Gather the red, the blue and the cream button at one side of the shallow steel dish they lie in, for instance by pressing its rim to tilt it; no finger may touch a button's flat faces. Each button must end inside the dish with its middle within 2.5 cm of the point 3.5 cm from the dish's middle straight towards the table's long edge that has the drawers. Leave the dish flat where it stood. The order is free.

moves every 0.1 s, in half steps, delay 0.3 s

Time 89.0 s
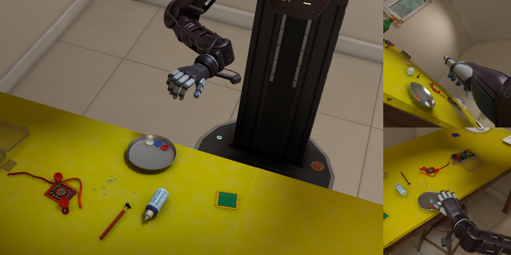C542 R510755553454565439467424444000t554581567i519567588m504571593r489566589l474558576e510758653

R487550464
R492552475
R494552481500502500500e511506488
R498552486
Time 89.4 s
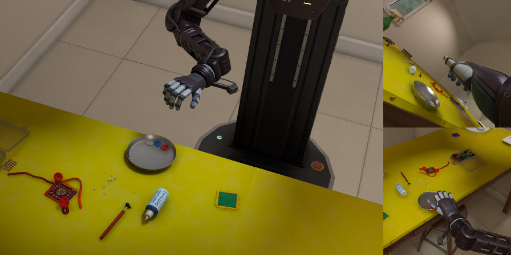C542 R508762546454565439467424444000t554581567i519567588m504571593r489566589l474558576e512759649

R497550490
R501546496
R501538497
R502526499
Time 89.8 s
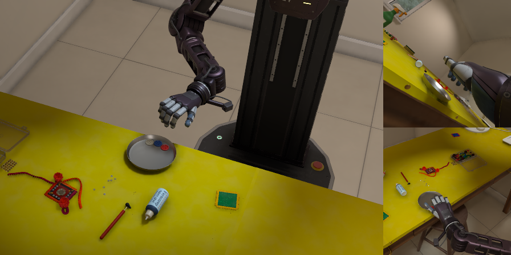C542 R506772542453565440466424445000t554581567i519567588m504571593r489566589l474558576e514760647

R502516499
R502508499
R500506500
R502506499
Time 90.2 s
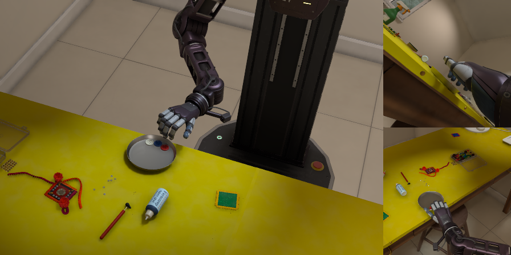C542 R506780542454565440466424444000t554581567i519567588m504571593r489566589l474558576e517762647

R503506501
R504506499502498499500m499498500
R505504496502496499500
R504502492500494500500
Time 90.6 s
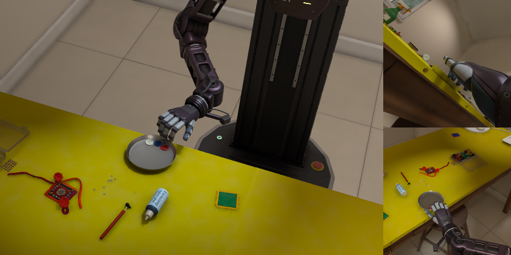C542 R506781542453565440466424445000t554581567i519567588m504572593r489566589l474558576e517762647

R504502492m500497500
R501500496500498500500
R501498496
R499496496m501497500
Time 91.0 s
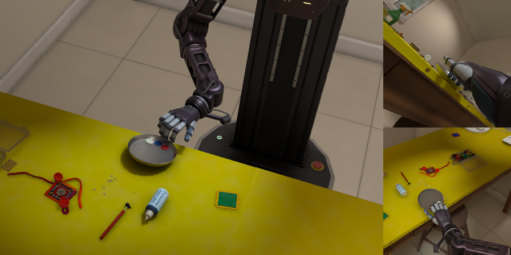C542 R507782541455565439468424443000t554581567i519567588m503572593r489565589l474558576e517762647

R499496496r500501501
R501494496
R501490497
R502484499
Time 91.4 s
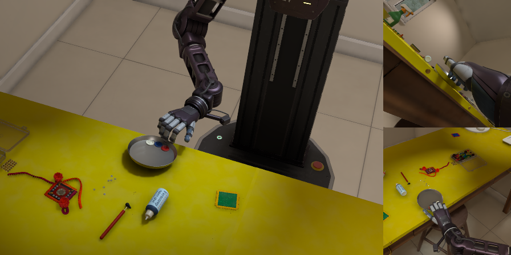C542 R507781541455565438468424443000t554581567i519567588m504571593r489565589l474558576e516762646

R503474503m499500500
R507458508m500502500r500500499
R511444515m500502500e480490510
R518434524e477488514
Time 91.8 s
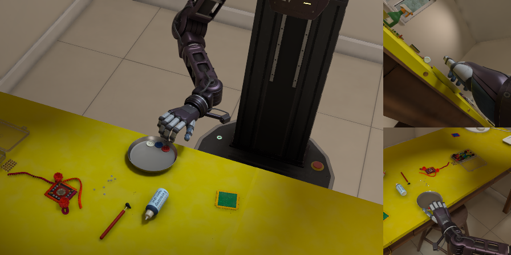C542 R506780540456565438468424443000t554581567i519567588m504569593r489566589l474558576e516761646

R524428528
R525432532
R522444529
R518460524
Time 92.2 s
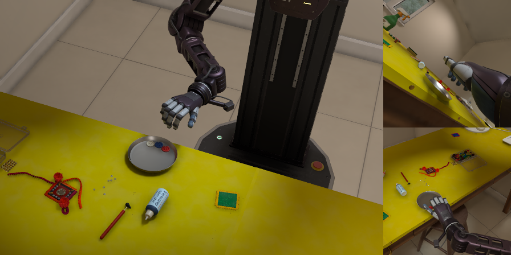C542 R508769543456565438468424443000t554581567i519567588m504570593r489566589l474558576e513760648

R514474517
R507486508
hold
hold
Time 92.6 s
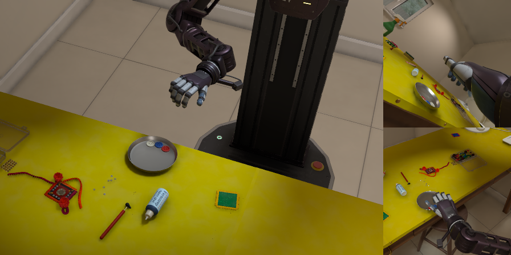C542 R513757550456565438468424443000t554581567i519567588m504571593r489566589l474558576e512759651

hold
hold
hold
hold
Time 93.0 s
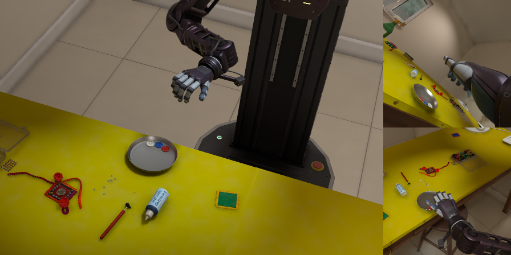C542 R513756550456565438468424443000t554581567i519567588m504571593r489566589l474558576e511759651

hold
hold
hold
hold
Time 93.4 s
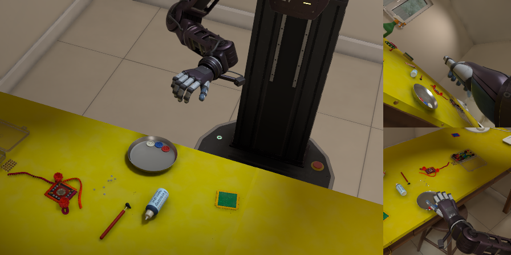C542 R513756550456565438468424443000t554581567i519567588m504571593r489566589l474558576e511759651

hold
hold
hold
hold
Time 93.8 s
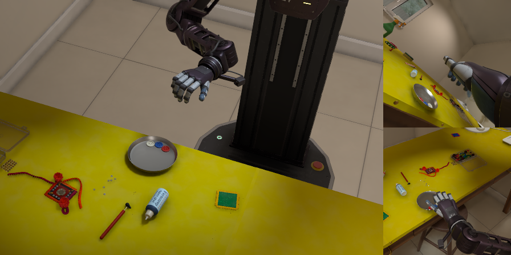C542 R513756550456565438468424443000t554581567i519567588m504571593r489566589l474558576e511759651

done
